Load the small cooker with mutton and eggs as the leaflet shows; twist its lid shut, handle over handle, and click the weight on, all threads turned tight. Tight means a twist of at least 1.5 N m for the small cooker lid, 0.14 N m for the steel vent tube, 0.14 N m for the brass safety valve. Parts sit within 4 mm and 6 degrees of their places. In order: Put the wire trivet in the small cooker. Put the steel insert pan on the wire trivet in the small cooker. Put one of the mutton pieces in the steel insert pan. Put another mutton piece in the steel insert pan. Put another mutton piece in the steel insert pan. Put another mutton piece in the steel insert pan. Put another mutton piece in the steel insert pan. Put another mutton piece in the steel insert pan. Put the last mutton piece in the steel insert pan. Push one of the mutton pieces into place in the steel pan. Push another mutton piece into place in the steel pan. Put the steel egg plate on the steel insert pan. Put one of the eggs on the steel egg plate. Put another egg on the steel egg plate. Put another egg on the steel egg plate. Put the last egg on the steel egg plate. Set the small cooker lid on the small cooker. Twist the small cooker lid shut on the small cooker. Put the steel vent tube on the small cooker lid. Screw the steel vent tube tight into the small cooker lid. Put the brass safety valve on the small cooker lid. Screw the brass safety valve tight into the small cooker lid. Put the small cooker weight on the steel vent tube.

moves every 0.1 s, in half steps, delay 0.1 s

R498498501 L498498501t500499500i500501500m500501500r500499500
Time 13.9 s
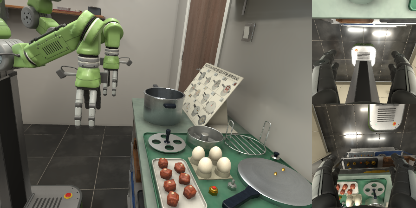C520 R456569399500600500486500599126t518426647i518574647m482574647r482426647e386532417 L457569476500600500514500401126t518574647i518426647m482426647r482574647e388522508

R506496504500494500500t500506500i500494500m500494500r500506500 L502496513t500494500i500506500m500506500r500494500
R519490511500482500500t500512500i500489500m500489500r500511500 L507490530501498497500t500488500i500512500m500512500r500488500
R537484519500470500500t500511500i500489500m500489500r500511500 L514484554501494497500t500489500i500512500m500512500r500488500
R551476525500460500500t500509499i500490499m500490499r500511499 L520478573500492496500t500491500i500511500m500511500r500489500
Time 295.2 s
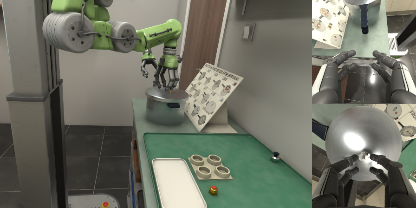C520 R520564487500600500580500440026t518479647i518521647m482521646r482479646e471510428 L501568577524574437403514479040t518528647i518472647m482472646r482528646e454512546

R501506497500480500500t500505500i500495500m500490500r500510500
Rt500501500i500495500m500495500r500505500
R498502496500506500500t500502500i500499500m500498500
R496502500500532500500t500511496i500486495m500489495r500511495
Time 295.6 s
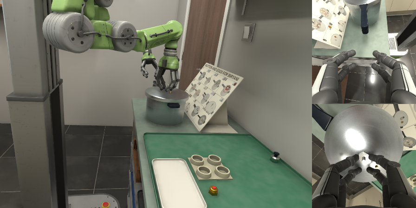C520 R521565487500600500585500447021t518481647i518518647m482514647r482486647e471510428 L501568577524574437403514479040t518528647i518472647m482472646r482528646e454512546

R490502503500562500500t500520491i500473487m500476488r500524488
R488500508500592500500t500527486i500465480m500469481r500531481
R490500512500610500500t500525487m500476485r500524485
R493498513500618500500t501525488i500465481
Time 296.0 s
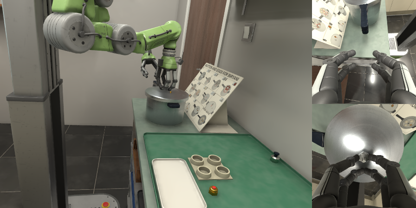C520 R519565489500600500542500409017t518484646i518517646m482505642r482495642e472513429 L501568577524574437403514479040t518528647i518472647m482472646r482528646e454512546

R496498513500620500500
R500498513500620500500
R503498514500620500500
R506500512500620500500
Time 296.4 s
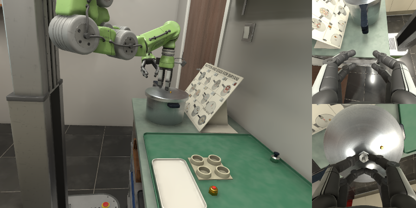C520 R519565493500600500461500408017t519484646i518516646m482505642r482495642e473518432 L501568577524574437403514479040t518528647i518472647m482472646r482528646e454512546

R510498511500620500500
R513498507500620500500
R515498503499620498500
R516498501499620498500
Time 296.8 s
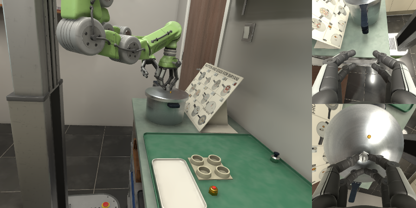C520 R521565495500600500405500468017t519484646i518516646m482505642r482495642e476521436 L501568577524574437403514479040t518528647i518472647m482472646r482528646e453512546

R516498496500620500500
R516498492502620499500
R515500490500620500500
R513498486500620500500e510504502
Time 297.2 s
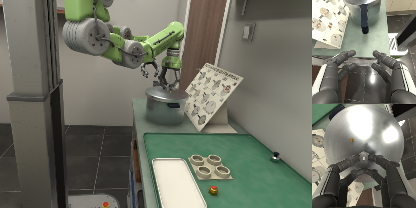C520 R525565495500600500413500549017t519484646i518517646m482505642r482495642e479525437 L501568577524574437403514479040t518528647i518472647m482472646r482528646e453512546

R511498483500620500500e505498497
R508498480500620500500e501498493
R503498480500620500500e500500491
R501498479500618500500e498502492
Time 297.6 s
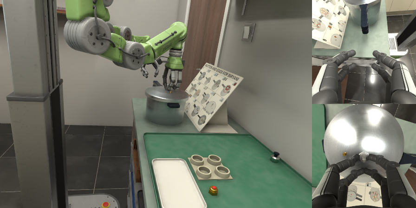C520 R527565492500600500479500598017t519484646i518517646m482505642r482495642e479525436 L501568577524574437403514479040t518528647i518472647m482472646r482528646e453512546

R496498479500618500500e495502491
R492498480500620500500
R488498481500616500500
R488500486500598500500
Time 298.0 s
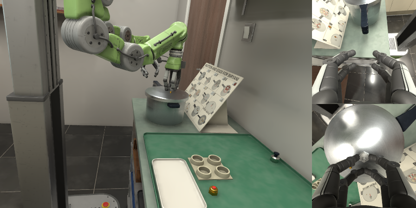C520 R527565488500600500558500581017t518484646i518517646m482505642r482495642e478528433 L501568577524574437403514479040t518528647i518472647m482472646r482528646e454512546

R490498489500576500500
R492498493500556500500
R495498494500542500500
R495498494500530500500
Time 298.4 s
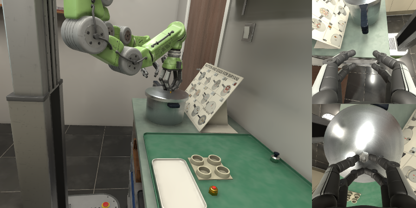C520 R525565487500600500587500550017t517484646i518517646m482505642r482495642e477530433 L501568577524574437403514479040t518528647i518472647m482472646r482528646e454512546

R495498496500522500500
hold
R498500496500506500500
hold
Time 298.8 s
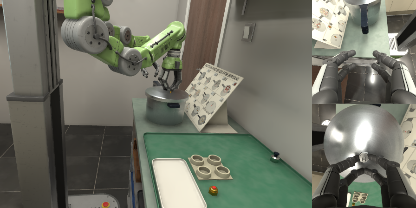C520 R525565487500600500591500542018t517484646i518517647m482505642r482495642e477530433 L501568577524574437403514479040t518528647i518472647m482472646r482528646e454512546

hold
R502498499500482500500t502519491i500472486m500482490r500518490
R504498500500464500500t501507498i500490497m500493497r500507497
R502494499500470500500t500499500i500501500m500501500r500499500
R499488498t499499500m500501500r500499500
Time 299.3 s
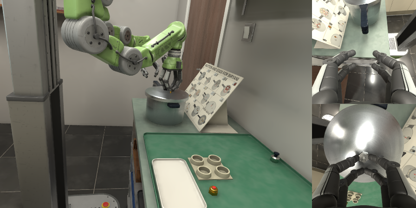C520 R525565487500600500582500557020t517482647i518518647m482506643r482494643e477529433 L501568577524574437403514479040t518528647i518472647m482472646r482528646e454512546

R498468496t499498500i500502500m500501500r500499500
R502446490500500500500t500498500i500501500m500502500r500498500
R507448461t501494500i500505500m500510501r500490501
R515466425t501496500m500513502r500487502
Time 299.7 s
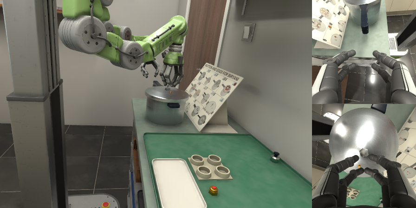C520 R526557485500600500582500558025t517479647i518521647m482510643r482490643e477522432 L501568577524574437403514479040t518528647i518472647m482472646r482528646e454512546

R524496393500498500500t501497500m500512503r500488503
R527518378i500501500m500508502r500492502
R528534371t501500500
R529536373498498501500m500503501r500497501
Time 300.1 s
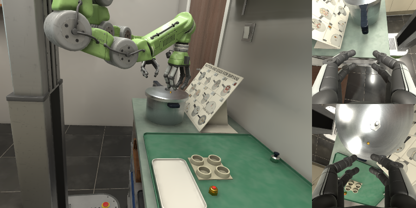C520 R531559462500600501581499559031t518477647i518524647m482522646r482478646e473524419 L501568577524574437403514479040t518528647i518472647m482472646r482528646e454512546

R529538373
R529540373
R531542372499498498500
R531540372
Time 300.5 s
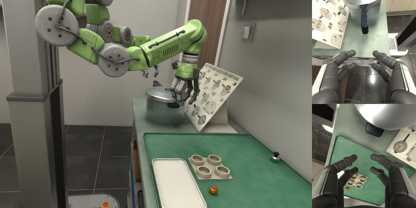C520 R538567437500600501580500560031t518477647i518524647m482523647r482477647e469529411 L501568577524574437403514479040t518528647i518472647m482472646r482528646e454512546

R528538371497498499500
R528538371498498501500
R529538373
R530540374499498498500
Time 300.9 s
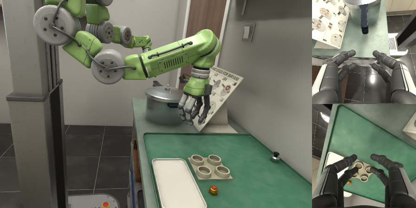C520 R544574411499600501579500561031t518477647i518524647m482523647r482477647e470532405 L501568577524574437403514479040t518528647i518472647m482472646r482528646e454512546

R531540372
R531538372497498499500
R531538372497498499500
R530538374
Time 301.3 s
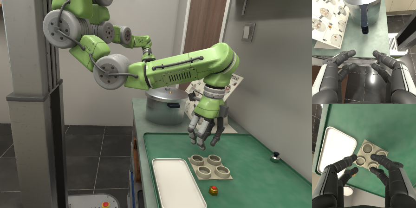C520 R550582386499600501579500562031t518477647i518524647m482523647r482477647e476534400 L501568577524574437403514479040t518528647i518472647m482472646r482528646e454512547

R526536381499498498500
R524530393
R518524417
R515516441
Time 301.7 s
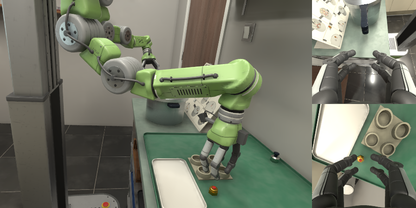C520 R555589364499600501578500563031t518477647i518524647m482523647r482477647e483534392 L501568577524574437403514479040t518528647i518472647m482472646r482528646e454512546

R506508468497498499500
hold
hold
hold
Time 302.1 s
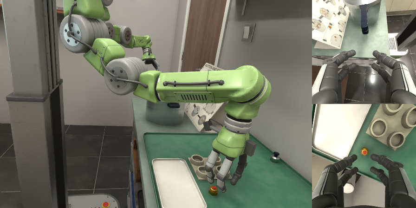C520 R556590360500600500577500563031t518477647i518524647m482523647r482477647e485534390 L501568577524574437403514479040t518528647i518472647m482472646r482528646e454512546

hold
hold
R500500500
R501500502
hold
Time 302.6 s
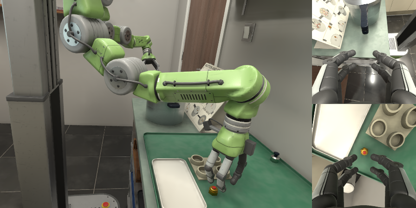C520 R556590361500600500577500563031t518477647i518524647m482523647r482477647e485534390 L501568577524574437403514479040t518528647i518472647m482472646r482528646e454512546

hold
R497500499
hold
R497510499
R497530499500498500500
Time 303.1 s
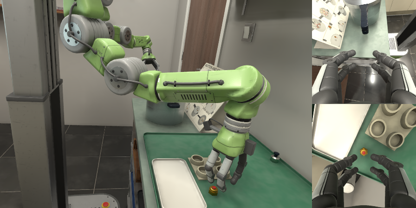C520 R556590361500600500577500563031t518477647i518524647m482523647r482477647e485534390 L501568577524574437403514479040t518528647i518472647m482472646r482528646e454512546

R497542499
R499542498
R499532498
R499522498
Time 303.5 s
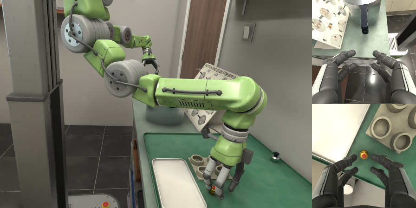C520 R556598361499600500577501564031t518477647i518524647m482523647r482477647e485536391 L501568577524574437403514479040t518528647i518472647m482472646r482528646e454512546

R497514499
R499508498
R497506499
hold
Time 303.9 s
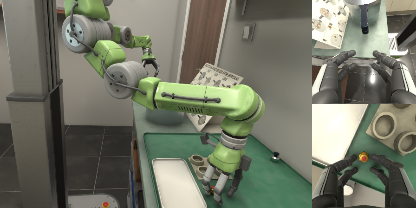C520 R556601361500600500577500564031t518477647i518523647m482523647r482477647e485537391 L501568577524574437403514479040t518528647i518472647m482472646r482528646e454512546

hold
Rt500503500i500497500m500497500r500503500
Rt500506500i500495500m500495500r500506500
Ri500494500
Rt500506500i500494500m500494500r500506500
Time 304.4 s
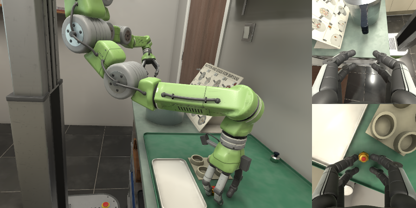C520 R556601361500600500577500564025t518481647i518522647m482520647r482481647e485537391 L501568577524574437403514479040t518528647i518472647m482472646r482528646e454512546

Rt500505500i500493500m500494500r500505500
Ri500493499m500496500
Rt500502499i500495498m500497499r500503499
Rt500506497i500488496m500493497r500508497
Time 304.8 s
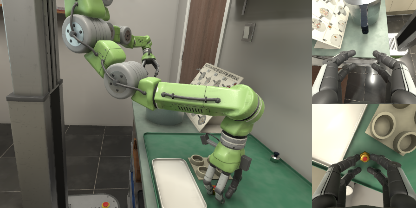C520 R556601361500600500577500564021t518484647i518521648m482514647r482486647e485537391 L501568577524574437403514479040t518528647i518472647m482472646r482528646e454512546

Rt500510496i500483494m500488495r500512495
Rt500511496i500482494m500488495r500512495
Rt500511496i500481493m500491496r500509496
Rt500510496i500482493m500494497r500506497
